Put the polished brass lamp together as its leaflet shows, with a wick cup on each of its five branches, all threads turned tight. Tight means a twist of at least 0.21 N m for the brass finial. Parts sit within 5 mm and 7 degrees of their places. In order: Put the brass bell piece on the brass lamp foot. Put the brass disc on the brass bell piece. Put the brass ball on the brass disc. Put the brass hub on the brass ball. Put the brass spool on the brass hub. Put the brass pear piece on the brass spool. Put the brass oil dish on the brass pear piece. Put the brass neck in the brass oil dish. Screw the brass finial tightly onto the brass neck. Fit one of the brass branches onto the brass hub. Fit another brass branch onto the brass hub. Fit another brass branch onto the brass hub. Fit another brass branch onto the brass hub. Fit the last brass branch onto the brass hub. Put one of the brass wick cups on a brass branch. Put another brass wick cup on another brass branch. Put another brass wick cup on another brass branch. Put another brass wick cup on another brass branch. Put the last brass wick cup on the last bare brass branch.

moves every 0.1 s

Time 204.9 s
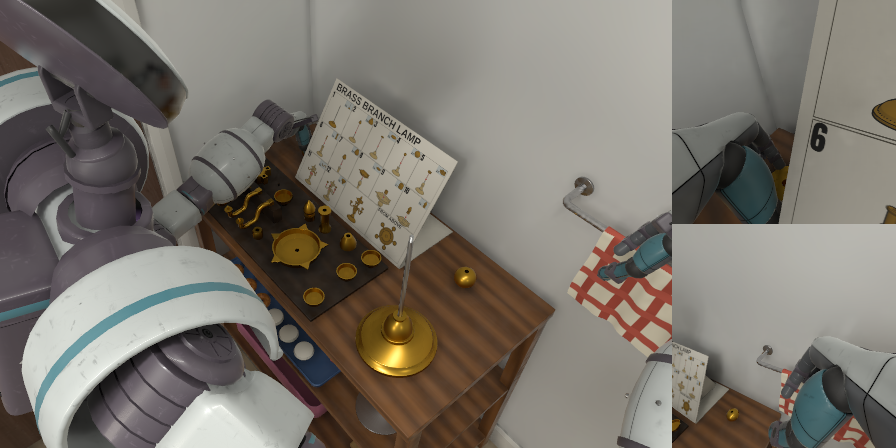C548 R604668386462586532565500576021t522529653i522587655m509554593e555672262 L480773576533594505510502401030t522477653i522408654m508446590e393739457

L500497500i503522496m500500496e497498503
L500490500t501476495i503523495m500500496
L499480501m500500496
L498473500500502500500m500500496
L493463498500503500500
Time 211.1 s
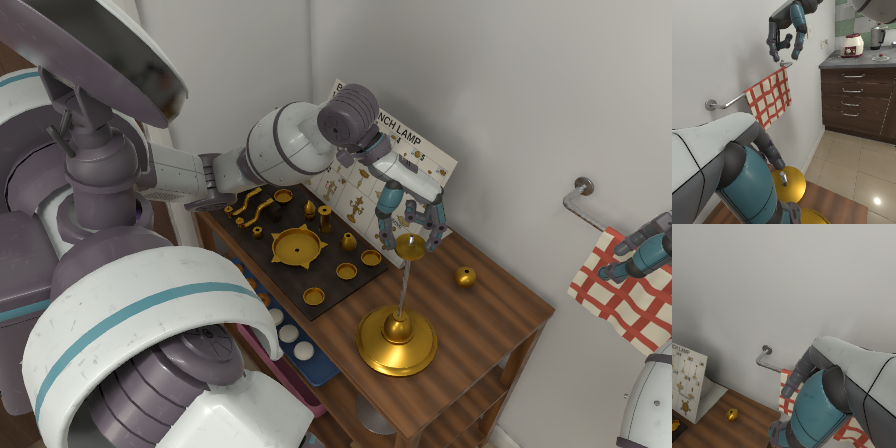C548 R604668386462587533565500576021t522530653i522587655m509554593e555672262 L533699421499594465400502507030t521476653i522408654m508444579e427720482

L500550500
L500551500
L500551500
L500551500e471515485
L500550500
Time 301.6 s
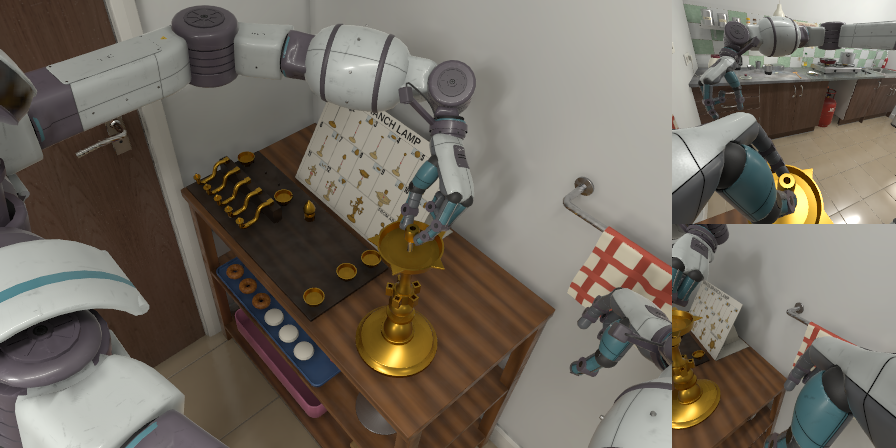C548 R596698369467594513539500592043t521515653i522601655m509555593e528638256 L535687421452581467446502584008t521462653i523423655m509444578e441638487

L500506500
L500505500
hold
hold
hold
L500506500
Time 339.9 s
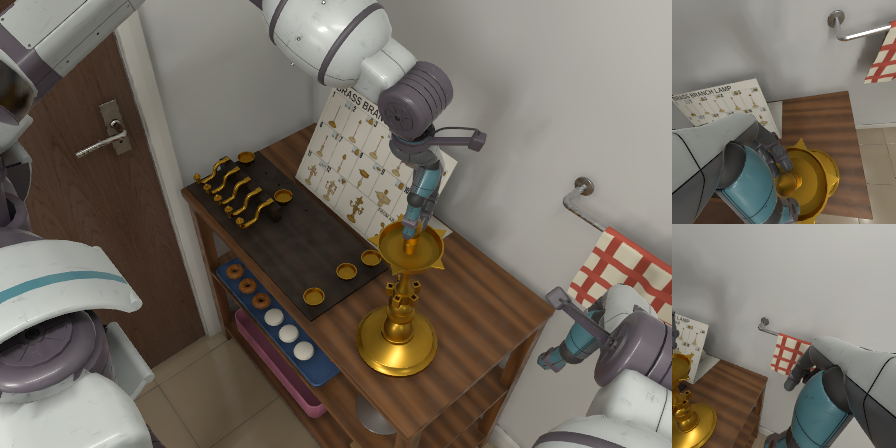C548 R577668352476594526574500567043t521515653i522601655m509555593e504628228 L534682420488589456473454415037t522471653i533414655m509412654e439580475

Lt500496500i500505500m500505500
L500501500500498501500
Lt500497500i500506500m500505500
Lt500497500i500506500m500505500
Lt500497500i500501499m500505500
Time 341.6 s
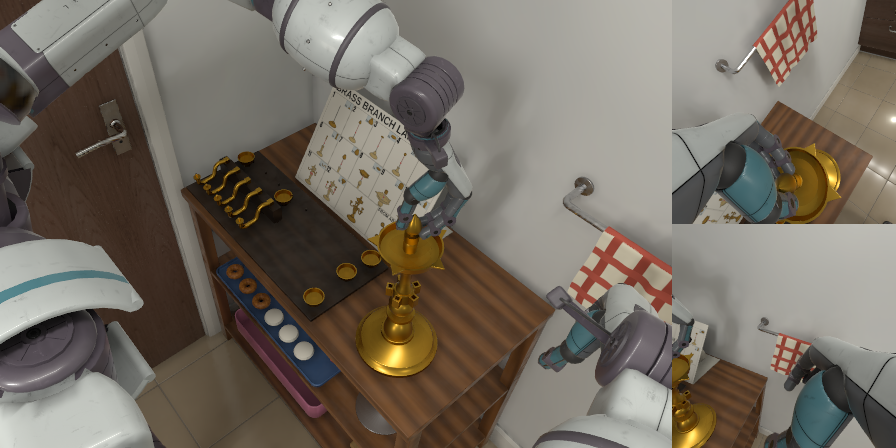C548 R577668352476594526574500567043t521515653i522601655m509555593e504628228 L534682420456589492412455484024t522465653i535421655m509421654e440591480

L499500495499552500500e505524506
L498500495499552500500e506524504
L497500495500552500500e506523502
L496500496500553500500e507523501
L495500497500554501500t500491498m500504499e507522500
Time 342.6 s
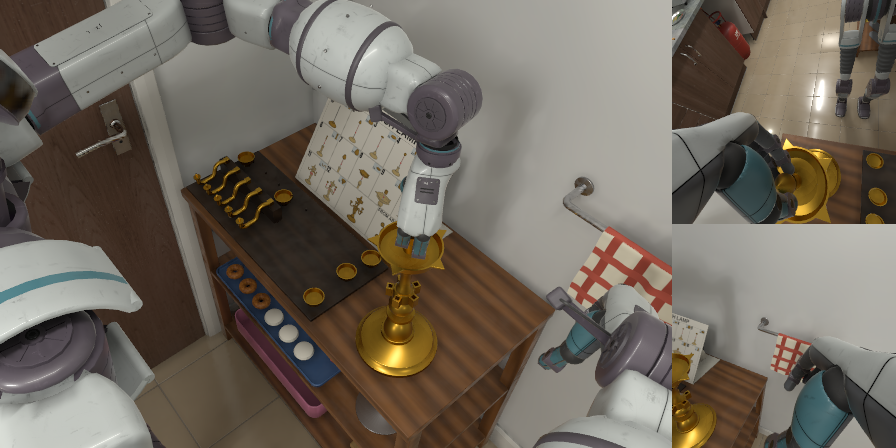C548 R577668352476594526574500567043t521515653i522601655m509555593e504628228 L533682419513589543521455587023t521465653i534421655m508421654e446613481

L495500503501558501500e504508498
L496500504501558501500e502506499
L497500505501557501500e501503500
L498500506501557501500e499501501
L499500506501557501500e498501502
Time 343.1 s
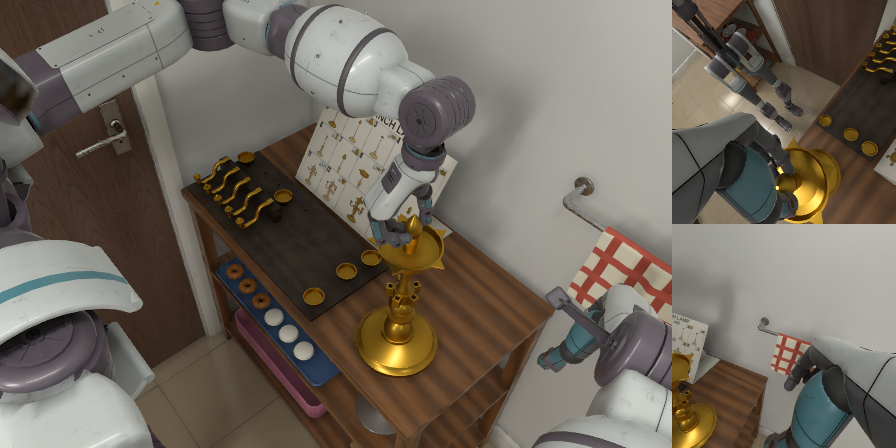C548 R577668352476594526574500567043t521515653i522601655m509555593e504628228 L532682419545589510586455522024t522465653i534422655m508421654e446616482

L500500506502550500500e497499503
L501500505501541500500e497499503
L501500503501526500500
Lt501490498m501503499
hold
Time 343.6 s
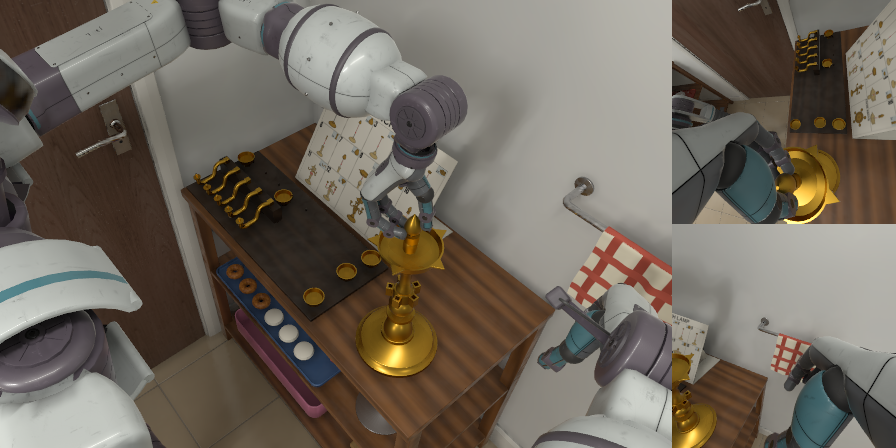C548 R577668352476594526574500567043t521515653i522601655m509555593e504628228 L532683420544589487586454477024t521465653i534422655m509421654e445616483

Lt501489497
Lt501490498
Lt500496499i499504499m500502499
Lt500501500i499500500m499500500
Li500499500m500499500
Lt500501500
Li500499500m500499500
Lt500502500i500498500m500498500
Lt500505500i500493500m500493500
L500500500t500506500i500492499m500491500
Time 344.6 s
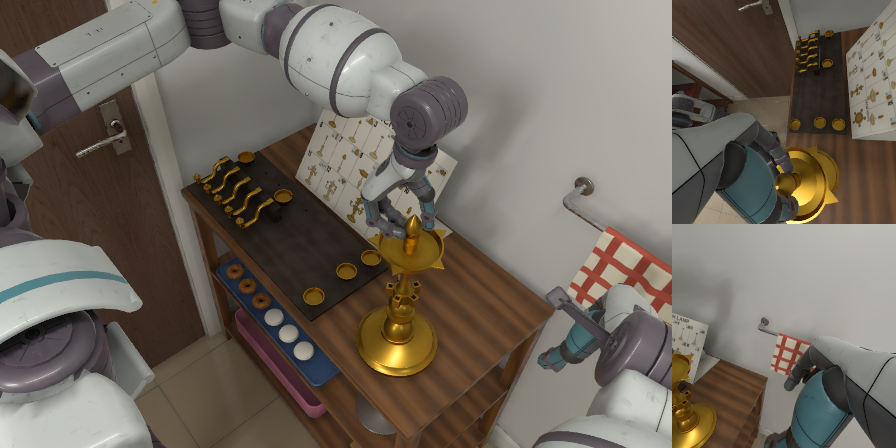C548 R577668352476594526574500567043t521515653i522601655m509555593e504628228 L533682420544589488586454477032t521469653i534417655m509417654e445616483

Lt500503500i500495499
Lm500498500
Lm500501500
hold
L500500499500490500500
L500500498500476500500
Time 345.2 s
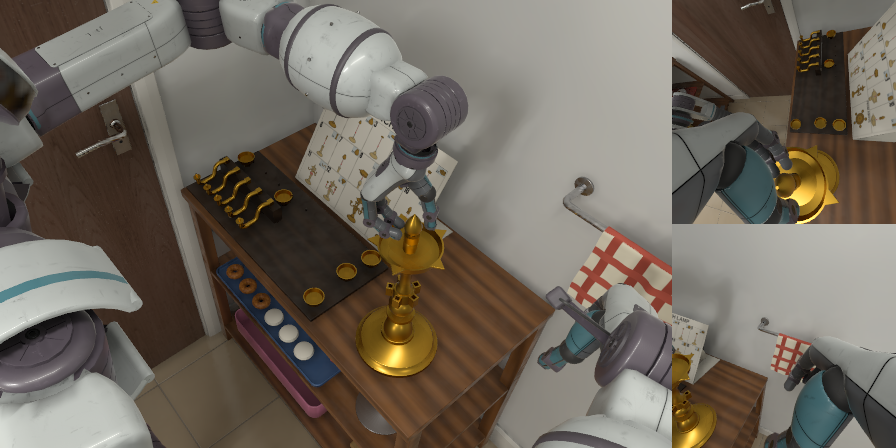C548 R577668352476594526574500567043t521515653i522601655m509555593e504628228 L533682420545589490587454482040t521472653i534412654m509412654e445616483

L500500496500461500500e504499495
L501500495500450500500e504497495
L502500495500445500500e504497496
L502501496499443500500e503499497
L503499496499442500500e500496499
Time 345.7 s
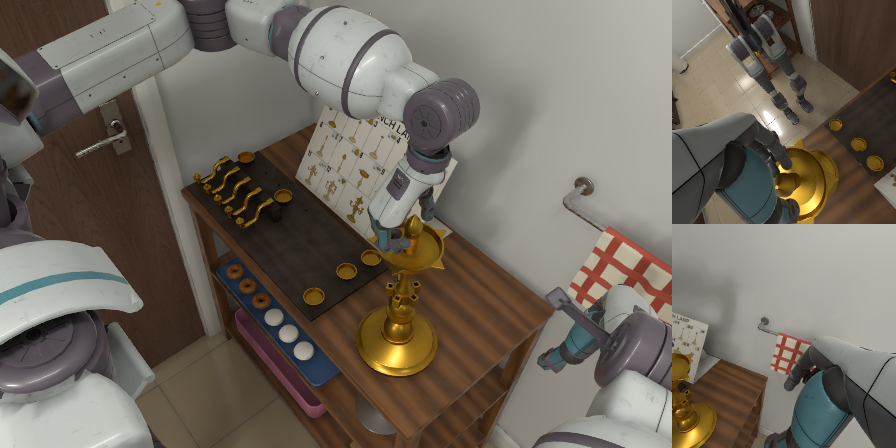C548 R577668352476594526574500567043t521515653i522601655m509555593e504628228 L533683419535589529569454557040t521472653i534412654m509412654e447615480

L504498498499442500500e499493500
L504501498499443500500e498494501
L505500499500443499500e495491503
L506499500500444499500e494487503
L505501501499445499500e493487505
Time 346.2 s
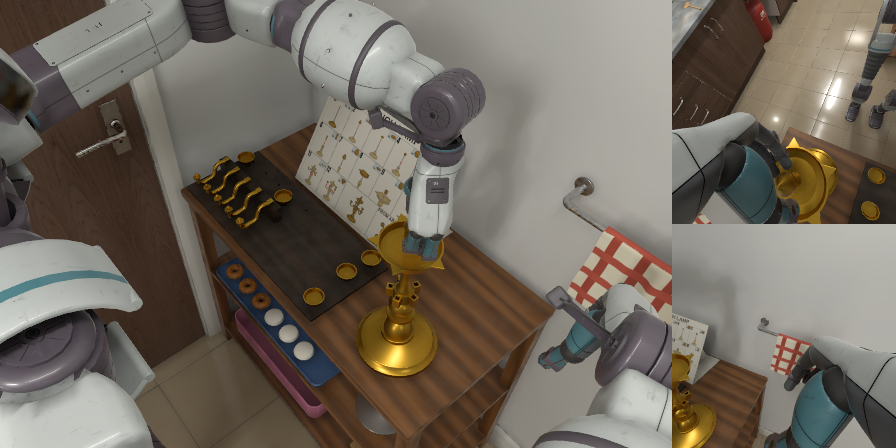C548 R577668352476594526574500567043t521515653i522601655m509555593e504628228 L533682419491589545484454587040t521472653i534412654m509412654e446610480

L504500503499445499500e491484506
L504499504500445499500e490481505
L503499504500446498500e491480503
L502500505500447498500e490479503
L501500505500448499500e490478501
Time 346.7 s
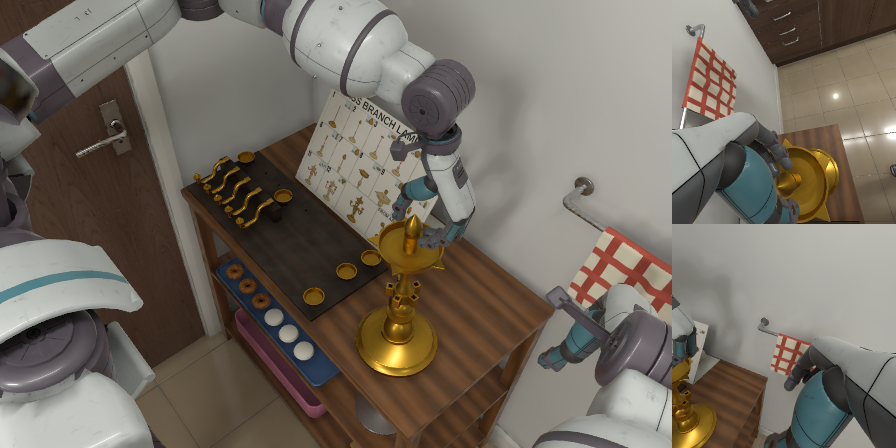C548 R577668352476594526574500567043t521515653i522601655m509555593e504628228 L534682419458589517417454533040t521472653i534412654m509412654e442600481

L501500506500448499500e492477499
L500499505500448499500e493476497
L498501504500448499500e494478496
L498499504500448499500e496478493
L498499504500447500500e498478490
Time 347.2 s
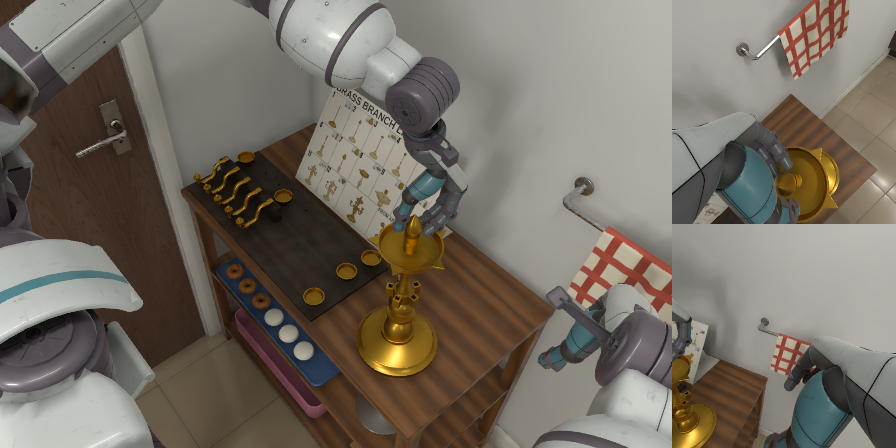C548 R577668352476594526574500567043t521515653i522601655m509555593e504628228 L534682420463589474426454451040t521472653i534412654m509412654e439589479

L497500503501447500500t500499500m500501500e500479488
L497499502501452500500t501500500i500499500m500499500
L497500501501461500500t501496500i499501500m500501500e502486489
L498500501501476500500t501500500i499500500
Lt500497500i500503500m500504500
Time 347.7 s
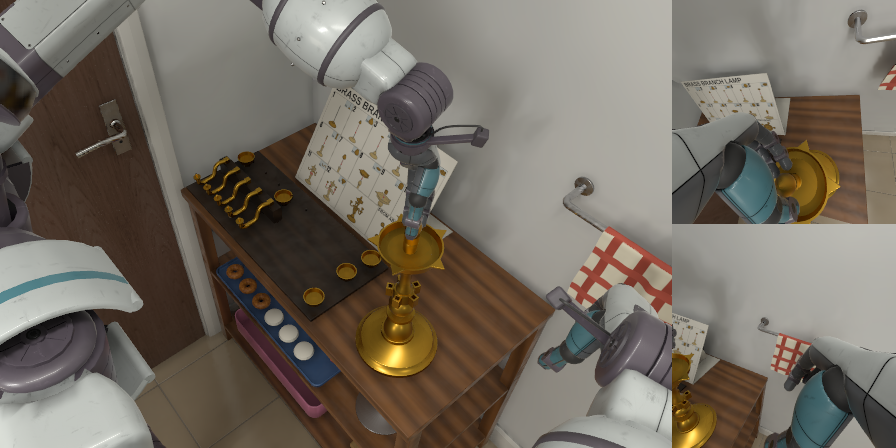C548 R577668352476594526574500567043t521515653i522601655m509555593e504628228 L534682420492589455481454413037t522470653i533412654m509413654e439580475

L500500500500499501500t500496500i500504500m500504500
Lm500505500
Lt500496500i500504500m500505500
Lt499496500i500504500m500505500
Lt500501500i500504500m500505500
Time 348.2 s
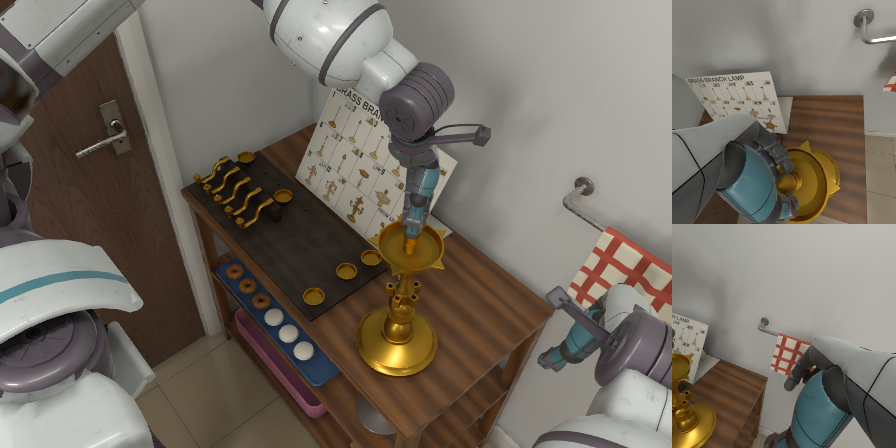C548 R577668352476594526574500567043t521515653i522601655m509555593e504628228 L534682420491589455482454413027t521466653i534418654m509420655e439581474

Lt500502500i500504500m501500500
Lt500496499i500500499m500501499
Lt500491498i500502499m500503498
L500500499t500490498m500504498
L500500499500501500500i499503500m500504499
L501500500500511500500
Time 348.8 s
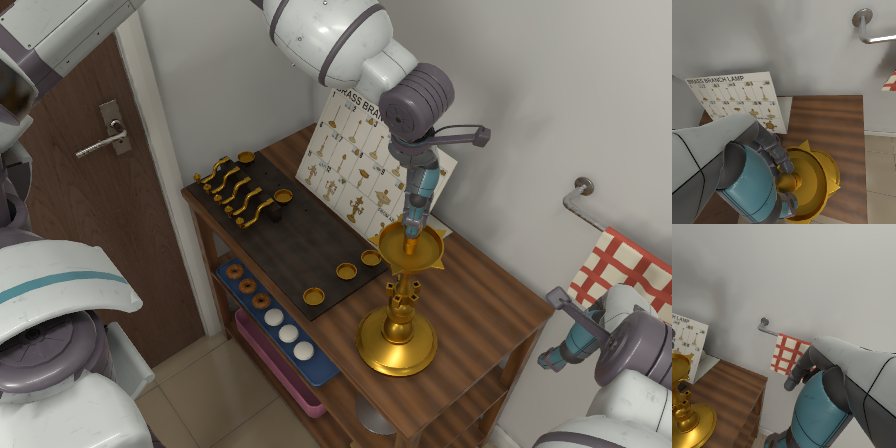C548 R577668352476594526574500567043t521515653i522601655m509555593e504628228 L534682420490589455480454413025t522464653i534419654m509420654e439581474

L502500499500525500500i499504499e499507506
L503501498500539500500
L504501497500549500500t500491498m500505498e499517511
L504500496499553500500t500490498i500505499m499506498e500520511
L502500496499553500500e501521510
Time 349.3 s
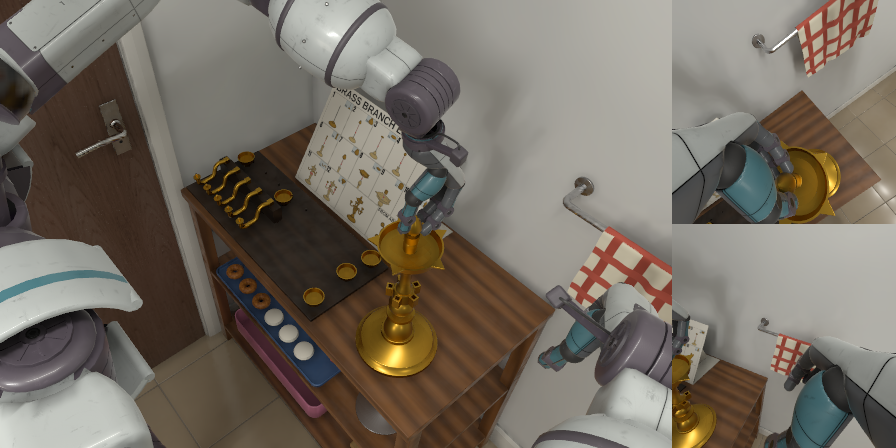C548 R577668352476594526574500567043t521515653i522601655m509555593e504628228 L534682420461589477424455454024t522464653i534419654m509420654e440588478

L501501495499553500500e502522509
L501500495499553499500m500506498e504523507
L500500495499552500500e505524506
L499501496499552500500e506524504
L498501496500552500500e506523502
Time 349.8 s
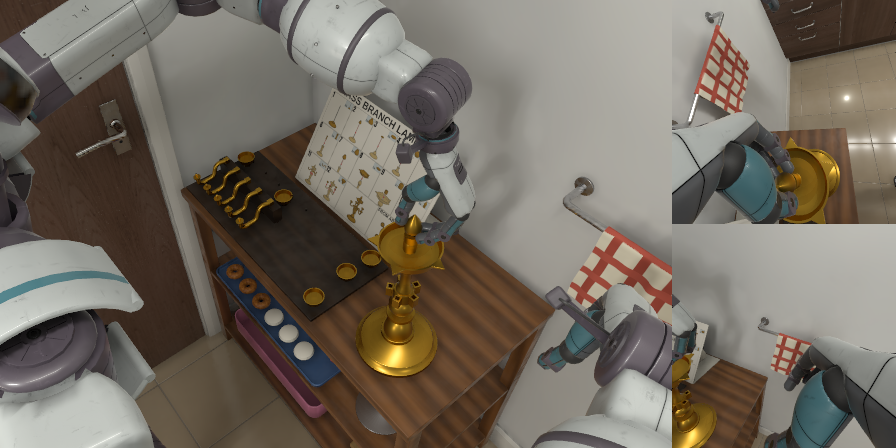C548 R577668352476594526574500567043t521515653i522601655m509555593e504628228 L534682419459589519419455538024t522464653i534420654m508421654e442600481

L497500496500553500500e507522500
L496501497500554501500e508522499
L495501497500555501500e508520498
L495500498500555501500e507517497
L494500500500556501500e506515497
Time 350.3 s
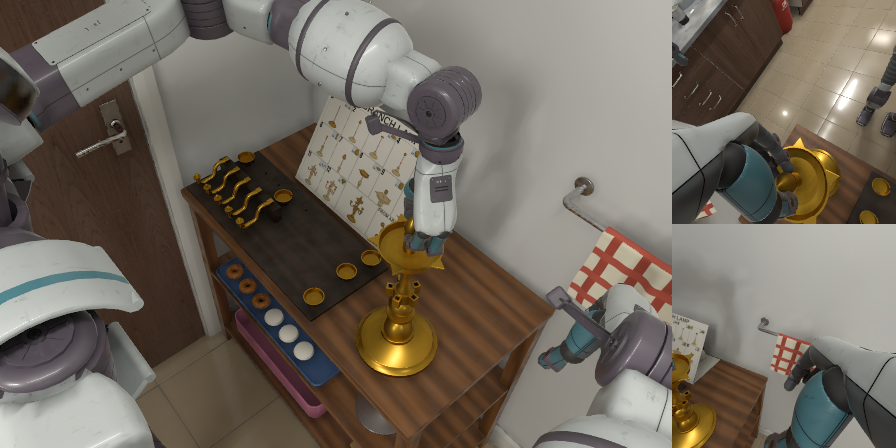C548 R577668352476594526574500567043t521515653i522601655m509555593e504628228 L534682419495589545488455589024t522464653i534420654m508421654e445610481

L494500501500557501500e505512497
L494501502501557501500e505510497
L495501503501557501500e503508498
L496501504501557501500e502506499
L497500505501557501500e500503500
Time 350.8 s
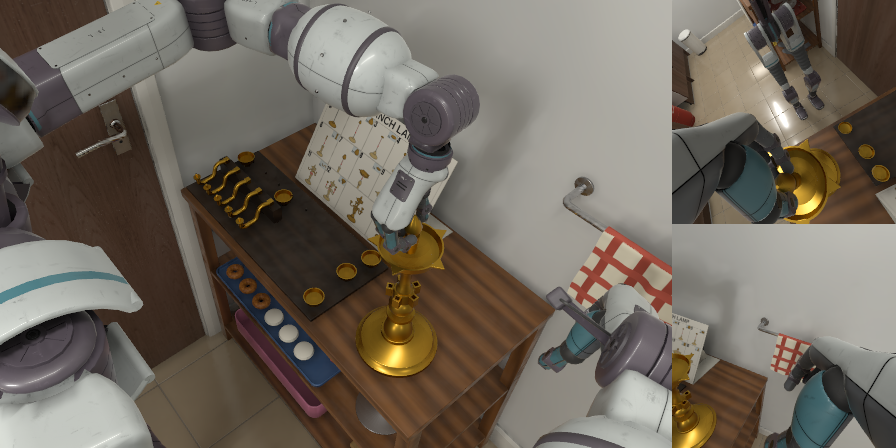C548 R577668352476594526574500567043t521515653i522601655m509555593e504628228 L533683419538589526571454553024t522464653i534420654m508421654e446615481

L498500505501557501500e499502501
L499500506501556501500e497500503
L499501505501549500500e497499504
L500500504501539500500e497498503
L500500502501523500500
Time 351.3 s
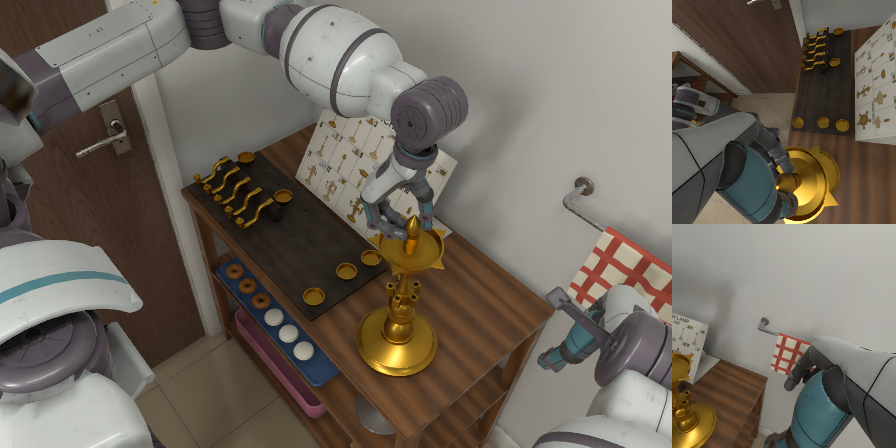C548 R577668352476594526574500567043t521515653i522601655m509555593e504628228 L533683420544589488586454479024t522465653i534420654m508421654e445616483

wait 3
Lt499492498i499503499m500504499
Lt500497499i500501499m500501499
Lt500501500i500499500m500499500
hold
Lt500501500i500499500m500499500
Li500499500m500499500
Lt500502500i500497500m500497500
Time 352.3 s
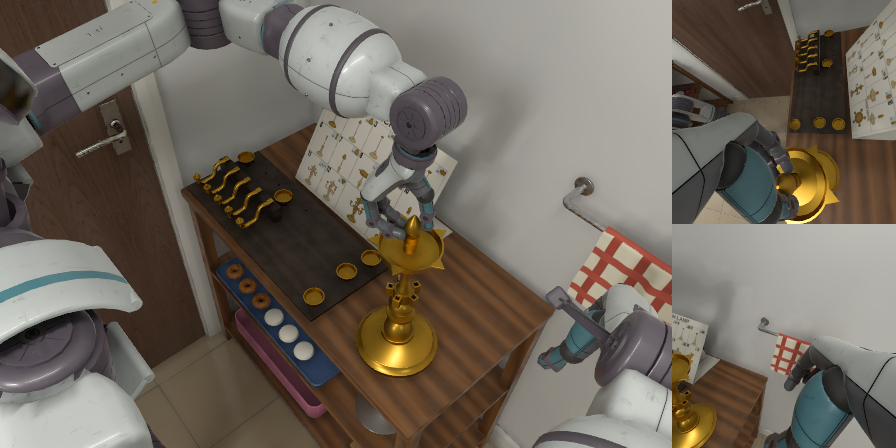C548 R577668352476594526574500567043t521515653i522601655m509555593e504628228 L533683420544589487586454477028t522467653i534418654m508419654e445616483

Lt500506500i500494500m500493500
hold
Lt500503500
L500500500500499500500
L500500499500487500500
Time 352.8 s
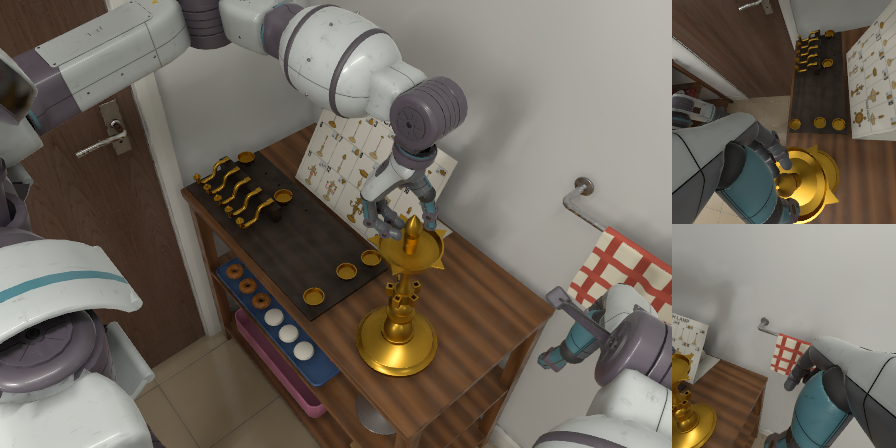C548 R577668352476594526574500567043t521515653i522601655m509555593e504628228 L532683420545589489586454479039t522472653i534413654m508412654e445616483

L500500498500473500500
L501500496500459500500m501500500e505499495
L501500495500448500500e505497494
L502500495500443500500e504498495
L503500496499443500500e502498497
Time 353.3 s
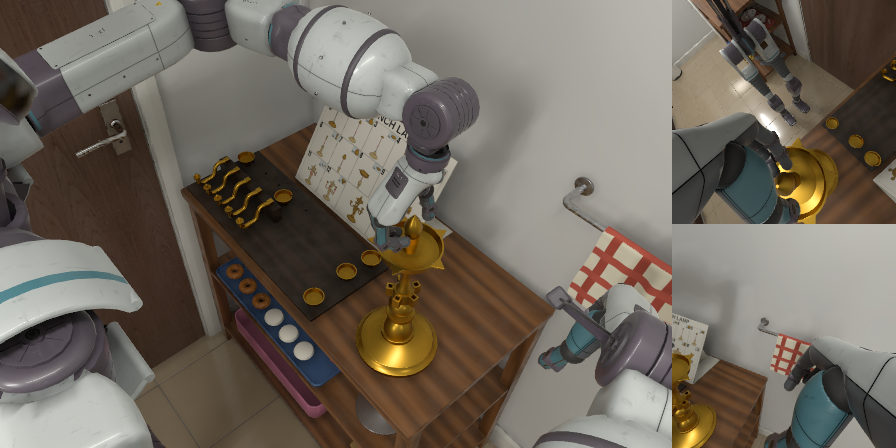C548 R577668352476594526574500567043t521515653i522601655m509555593e504628228 L533683419537589527572454552039t522472653i534412654m509412654e447616480

L503501497499443500500e500496499
L504500498499442500500
L505499498499443499500e497492502
L505500499499443499500e495489503
L505499501500444499500e494486504
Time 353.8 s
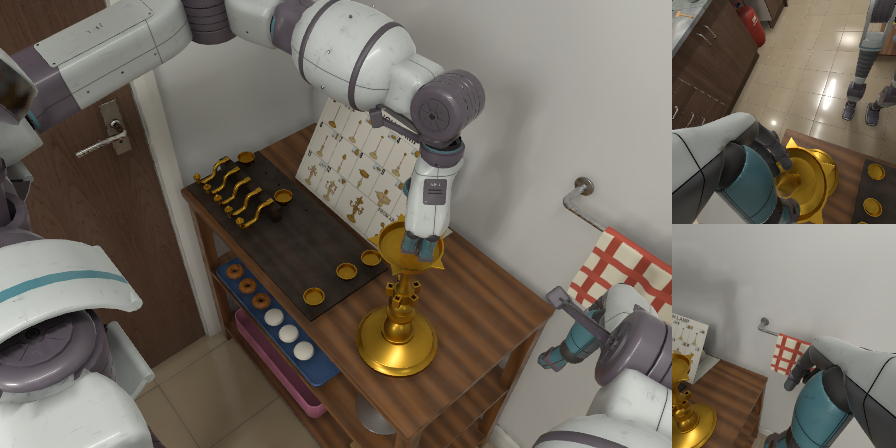C548 R577668352476594526574500567043t521515653i522601655m509555593e504628228 L533683419494589545489454588039t522472653i534412654m509412654e447612480

L505500502499445499500e493486505
L504501503499445499500e492485505
L504499504500445499500e490481504
L503499504500446499500e490479503
L502500505500447499500e491479503
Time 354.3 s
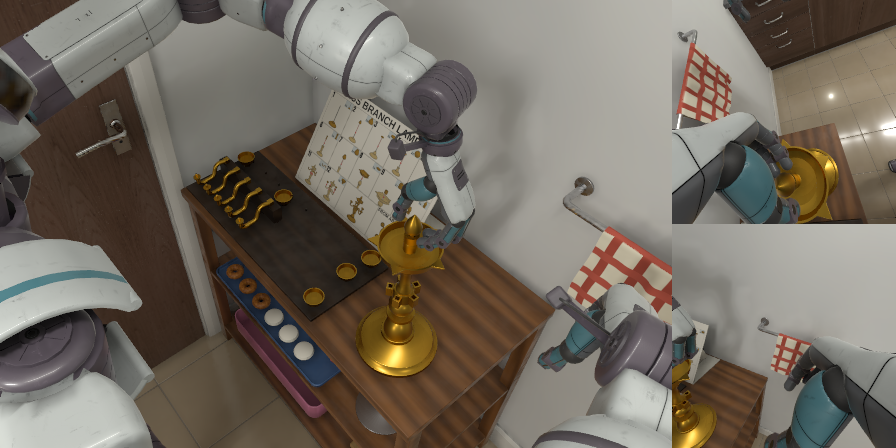C548 R577668352476594526574500567043t521515653i522601655m509555593e504628228 L534683419458589519420454538039t522472653i534412654m509412654e443603481

L501500505500448499500e491477501
L500500505500448499500e492477499
L500498505500448499500e492476497
L498500505500448499500e495478495
L498500504501448499500e496478493
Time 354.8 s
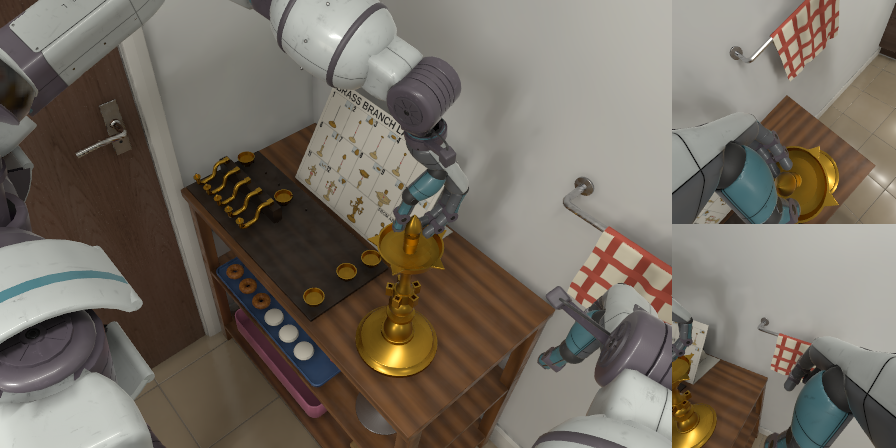C548 R577668352476594526574500567043t521515653i522601655m509555593e504628228 L534682420461589476423454455039t522472653i534412654m509412654e439591480

L497500503501447500500e498478490
L497500503501447500500t500498500m500502500
L497500502501454500500t500499500i500499500m499500500e501484489
L497500501500464500500t500495499i499501500m500502499
L498499500500479500500t500499500i500500501m500501500
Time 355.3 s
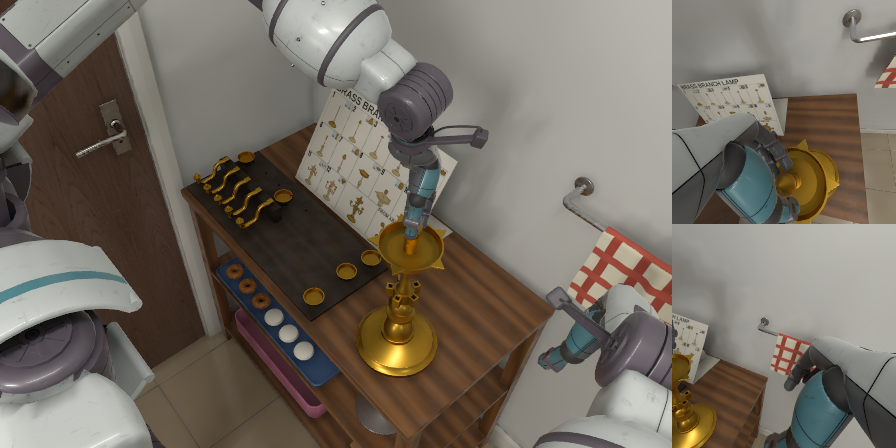C548 R577668352476594526574500567043t521515653i522601655m509555593e504628228 L534682420491589455480454414036t522469653i534413654m509414654e439582476

Lt500496500i500504500m500504500
L501500500i500504500
Lt500496500i500506500m500504500
Lt499496500m500504500
Lt500501500i500505500m500504500
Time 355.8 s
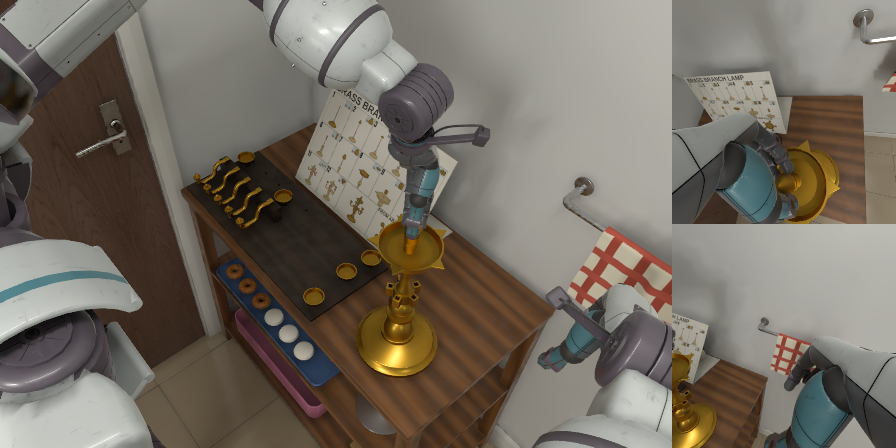C548 R577668352476594526574500567043t521515653i522601655m509555593e504628228 L534682420492589455482454413027t521467653i534420655m509419654e439582475

Lt500502500i500505500m500499500
Lt500499500i500501500m500501500
Lt500493499i499502499m500502499
Lt501490498i499503499m500504499
Lt500493498
L500500500500502500500t501493499i499504499e500497498
L501500500500514500500e500501501
L502500499500528500500
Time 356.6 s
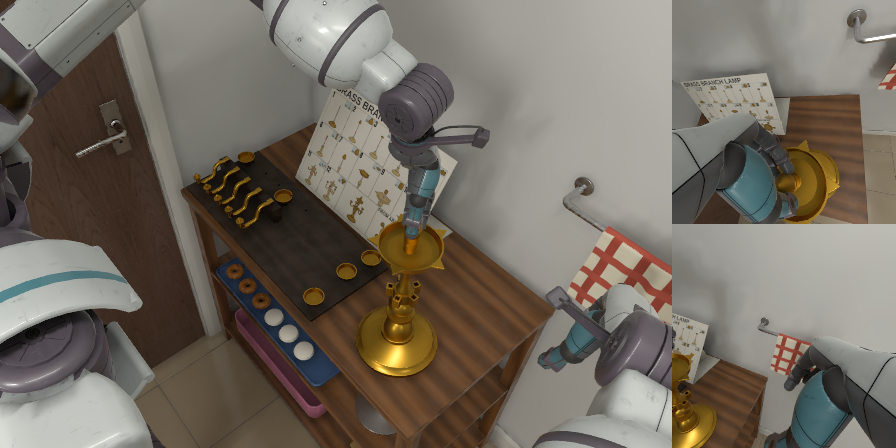C548 R577668352476594526574500567043t521515653i522601655m509555593e504628228 L534682420488589456475454415025t522465653i533420655m509420654e439581475

L503500498500542500500t500493498e500516510
L504500497500550500500t499492497i500506498m500504498
L503501496500553500500t499491497m500505498e501520510
L502501496499553500500t500490497e502521509
L501499496499553500500t500490498e503521508
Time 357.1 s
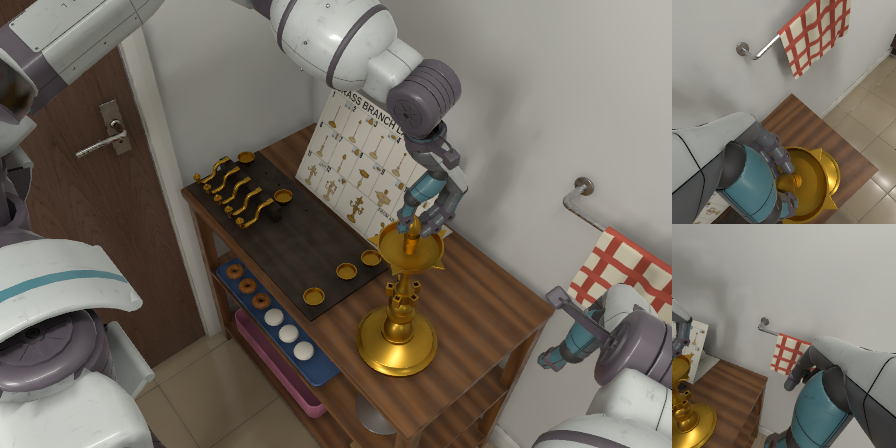C548 R577668352476594526574500567043t521515653i522601655m509555593e504628228 L534683420458589482418455465024t522464653i534420654m509420654e440591479

L500500496499552500500e504523507
L499500495499552500500e505524505
L499499496499552500500e505523503
L498500496499553500500e506523502
L497500496500554500500e507522500
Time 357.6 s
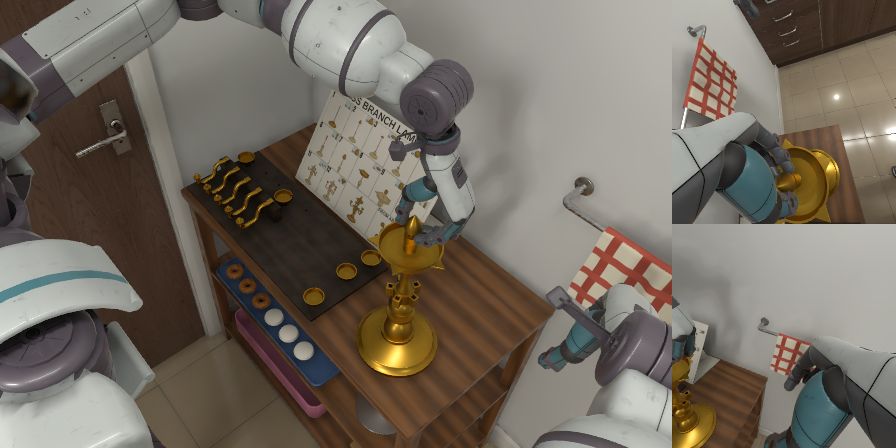C548 R577668352476594526574500567043t521515653i522601655m509555593e504628228 L534683419462589524425455548024t522464653i534420654m509420654e443603482

L496500497500554500500e507520499
L495500498500554501500e507518497
L495500499500555501500e507517497
L495500500500556501500e507514496
L495500500500557501500e506512497
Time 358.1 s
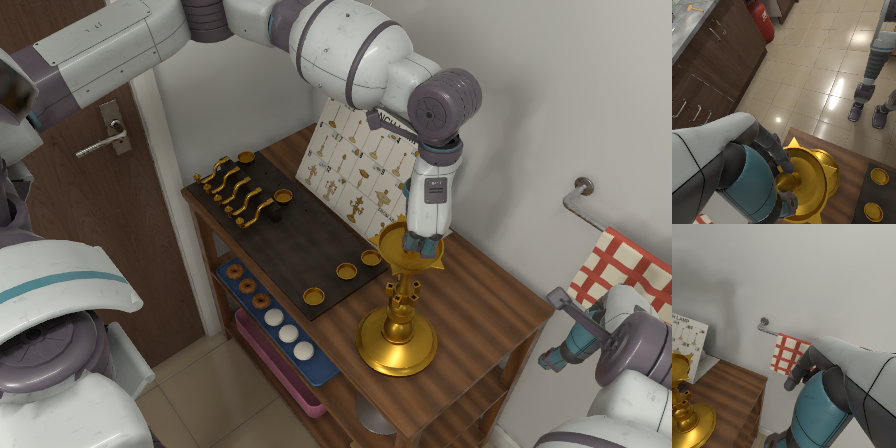C548 R577668352476594526574500567043t521515653i522601655m509555593e504628228 L533683419502589545501455589024t522464653i534420654m509420654e446612481

L495500502501557501500e504509497
L495500503501557501500e503508498
L496500503501557501500e501505499
L497500504501557501500e500503501
L498500505501558500500e498501502
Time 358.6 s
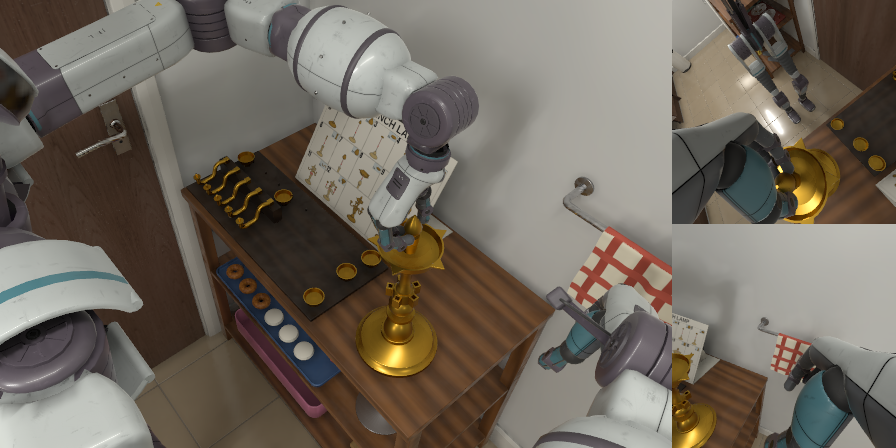C548 R577668352476594526574500567043t521515653i522601655m509555593e504628228 L533683419541589520578454542024t522464653i534420654m509420654e446616481

L499500505501555500500e497500503
L500500505501547501500e497498503
L500500503501535501500e498498503
L500500502501519500500
hold
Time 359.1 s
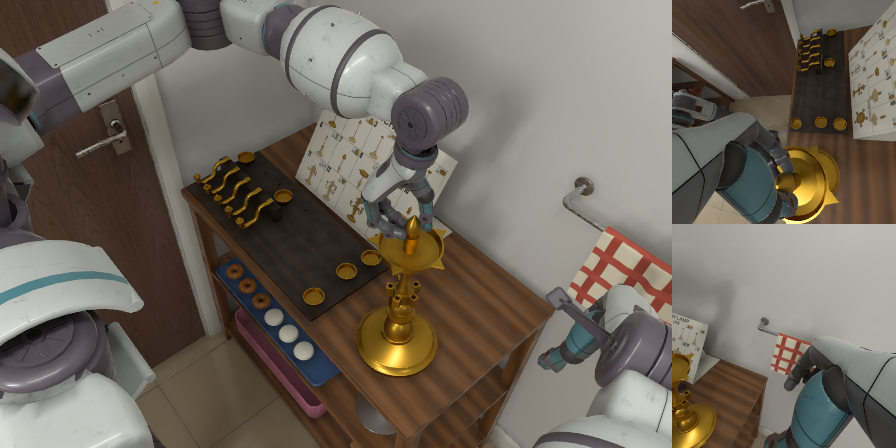C548 R577668352476594526574500567043t521515653i522601655m509555593e504628228 L533683420544589487586454478024t522464653i534421654m509420654e445616483

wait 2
Lt500495499i499502499m500502499
Lt500501500i500499500m500499500
hold
Lm500499500
Lt500501500i500499500m500499500
Lt500501500i500498500m500498500
Lt500505500i500494500m500494500
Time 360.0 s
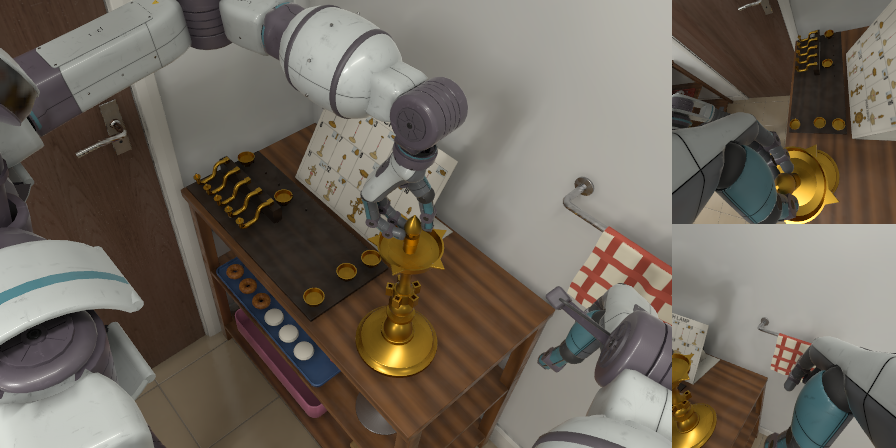C548 R577668352476594526574500567043t521515653i522601655m509555593e504628228 L533683420544589488586454477028t521467653i534418654m509418654e445616483

Lt500505500m500492500
Lm500495500
Lm500499500
L500500499500492500500
L500500497500478500500i499499500
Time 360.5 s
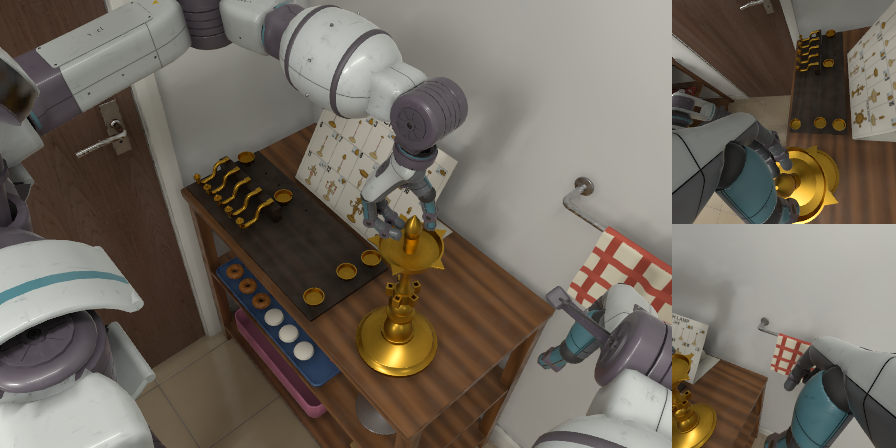C548 R577668352476594526574500567043t521515653i522601655m509555593e504628228 L533683420545589490587454481039t521472653i534413654m509412654e445616483

L500500496500462500500e504500495
L501500495500451500500e504498494
L501499495500445500500e503498495
L502501496499443500500e502499497
L503501496499442500500e501497499
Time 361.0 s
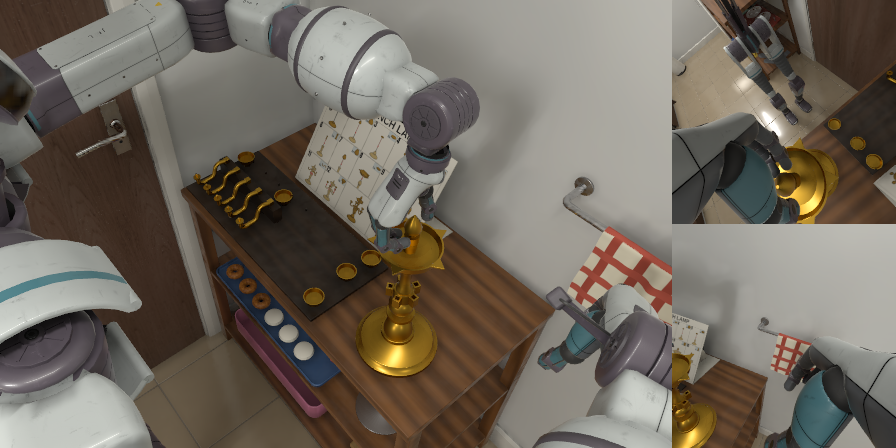C548 R577668352476594526574500567043t521515653i522601655m509555593e504628228 L533683419536589528570454555039t521472653i533412654m509412654e447616480

L504500497499442500500e500495500
L505500498499443500500e498493502
L505499499499443499500e495490503
L504500500499444499500e494489504
L505498502500445499500e493486504
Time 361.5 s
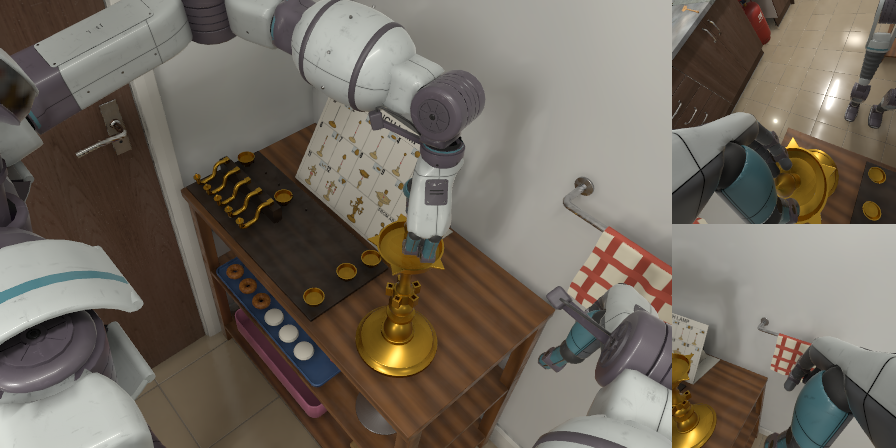C548 R577668352476594526574500567043t521515653i522601655m509555593e504628228 L533683419492589545486455588039t521472653i533412654m509412654e446611480

L504501503500445499500e492485505
L504500503499445499500e491483505
L504499504499446498500e490480504
L503500505500447499500e490479503
L501500505500448499500e491478501
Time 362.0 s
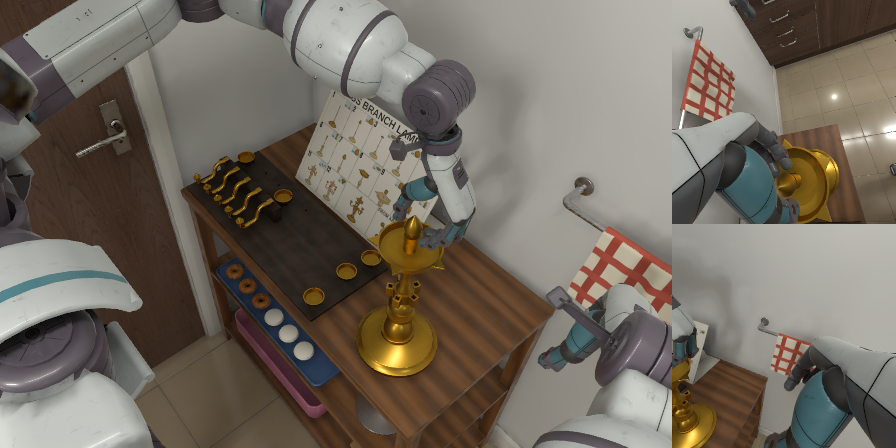C548 R577668352476594526574500567043t521515653i522601655m509555593e504628228 L534683419458589517418454535039t521472653i533412654m509412654e443601481

L500500505500448499500e492478500
L500498505500448499500e493477498
L499501504500448499500e495479496
L498500505501448499500e496477493
L497499504501447500500e498477490
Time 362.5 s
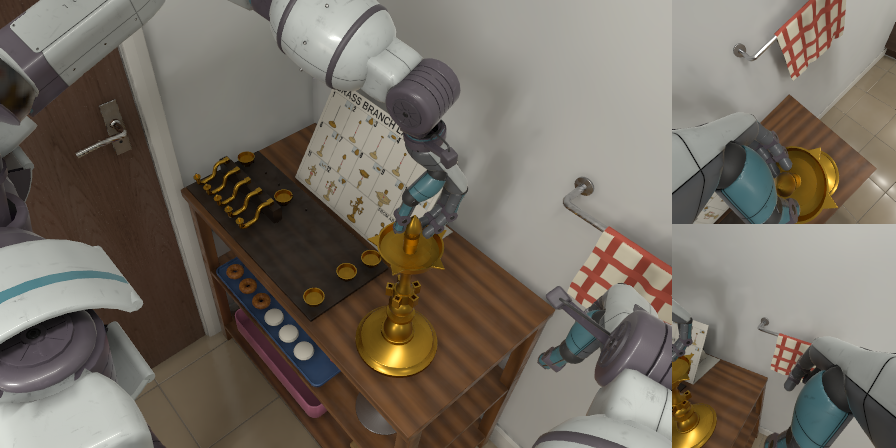C548 R577668352476594526574500567043t521515653i522601655m509555593e504628228 L534683420462589475425455452039t521472653i533412654m509412654e439590480

L497499503500446500500e499479489
L496500502500452500500t500498500i500503500m500503500
L497500502501460500500t500497500i500501500m500501500e502486489
L498501500501474501500t500500501i500499500m500499500
Lt500498500i500502500m500502500
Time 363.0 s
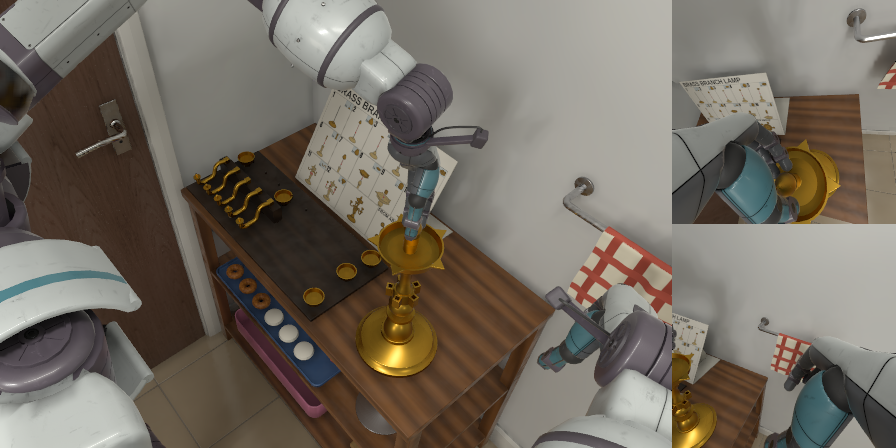C548 R577668352476594526574500567043t521515653i522601655m509555593e504628228 L533683420491589455481454413037t522470653i533413654m509413654e439582475

Lt500495500i500504500m500504500
hold
L500500500500500500500t500495500i500504501m500504501
Lt500499500i500504500m500504500
Lt500501500i500505500m500505500
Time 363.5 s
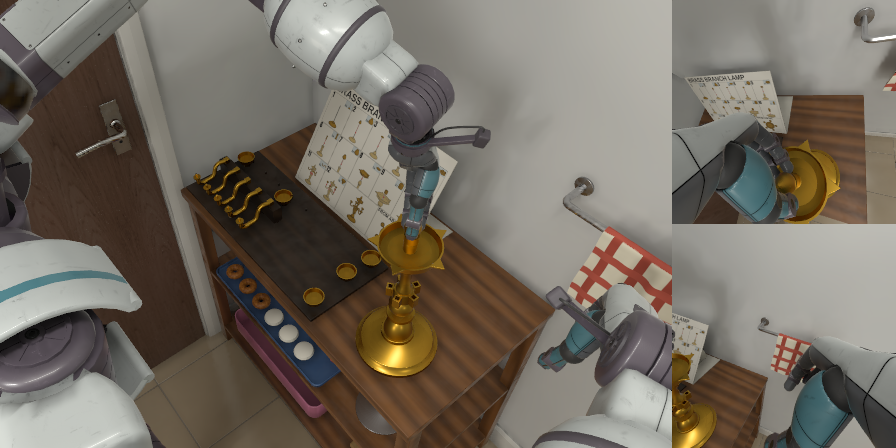C548 R577668352476594526574500567043t521515653i522601655m509555593e504628228 L534683420491589455482454413027t522466654i533418655m509418655e439582475

L500500500t500498499i500502499m500501499
Lt500492498i500503499m500502499
Lt501487497i500504498m500504498
Lt501487497i499505499m499505498
Lm499506498
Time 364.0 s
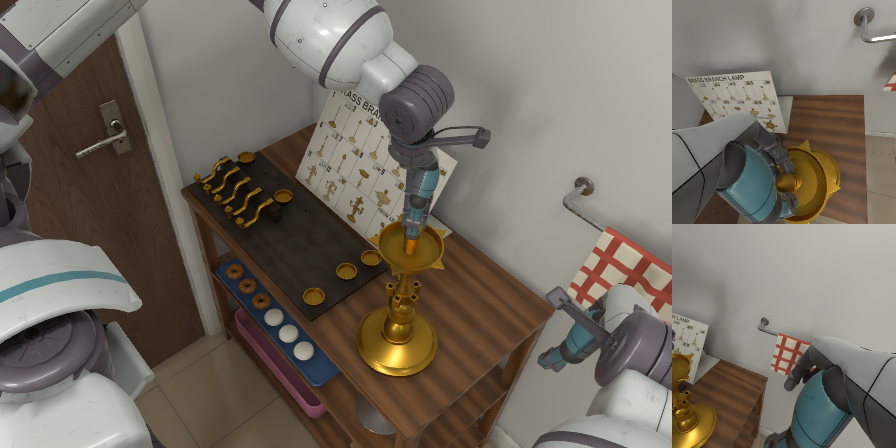C548 R577668352476594526574500567043t521515653i522601655m509555593e504628228 L534683420491589455482455413025t522464653i534419655m509418654e440582475

L501500500500509500500i499506499
L502500500500521500500e498506506
L503500499499533500500
L504500498499543500500e499516511
L503500498499548500500e499516510
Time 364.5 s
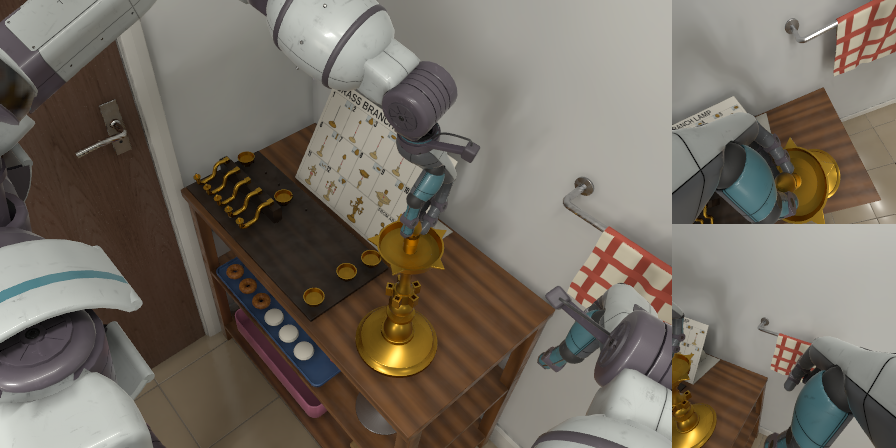C548 R577668352476594526574500567043t521515653i522601655m509555593e504628228 L534683420469589467439455435025t522464653i534420655m508419654e440586477

L503500497499549500500
L502500496499549500500e501520509
L501500496499549499500e503521508
L501500496499549499500e504521506
L500500496499549500500e505522504
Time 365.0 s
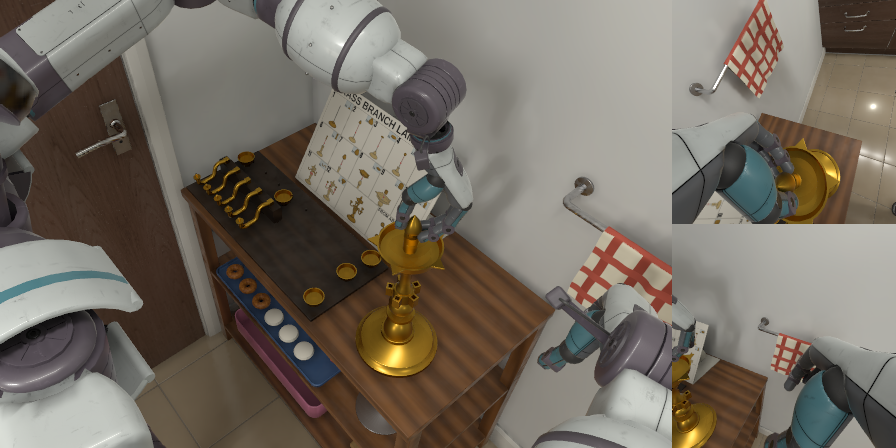C548 R577668352476594526574500567043t521515653i522601655m509555593e504628228 L534683420455589504411455508024t523464653i534420655m508420654e441596481

L499500496500543500500e505519502
L499500497500535500500e505516501
L499500498499522501500t499489497
L500500499499509501500
hold
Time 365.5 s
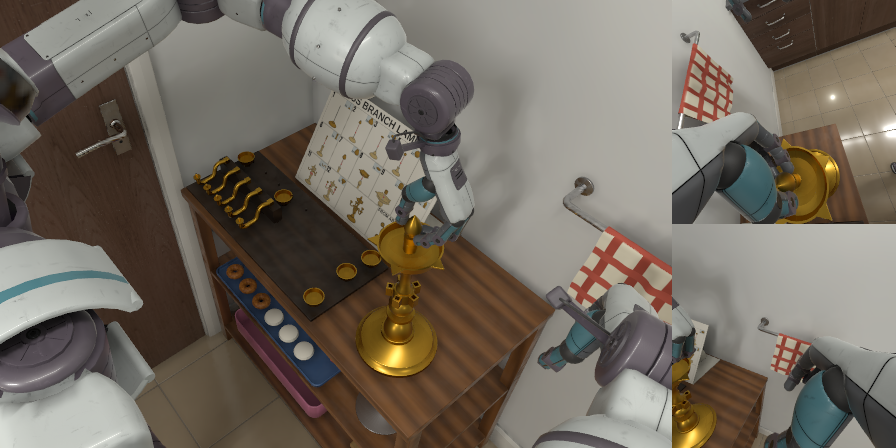C548 R577668352476594526574500567043t521515653i522601655m509555593e504628228 L534683419461589522423455545024t523464653i534420655m508420654e443603482

L500500500500500500500
Lt498489497i499507498
Lt499479494i498511497m500508497
Lt501469489i498516495m500513495
L500500500500503500500
L500500499500508500500t502469489i498517495m500514495
